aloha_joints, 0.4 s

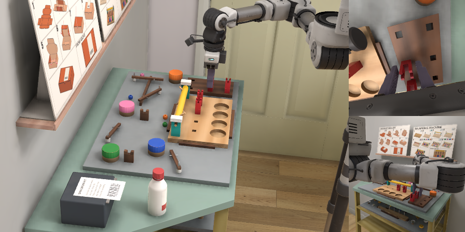R joints 71 91 -86 127 -87 93 -133, 618 -47 61, 0 1 -100, 16 -99 -1, 38. Torso joints 617. Base. Camera 226 1707 953, 24 -83 -50, -95 -31 4
[1.240, 1.583, -1.496, 2.225, -1.511, 1.617, -2.318, 0.34, 0.617, 0.000, 0.000, 0.000]

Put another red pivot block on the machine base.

[1.241, 1.566, -1.516, 2.228, -1.536, 1.610, -2.317, 0.00, 0.614, 0.000, 0.000, 0.000]
